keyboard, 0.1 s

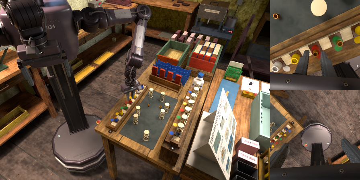R -286 369 464, 0 100 0, -90 0 -43, 110. L -16 785 785, 0 100 0, -85 0 -52, 24. Base. Camera 864, 1 68 74, 100 -2 0

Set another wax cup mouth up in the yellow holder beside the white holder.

L> d10 r2
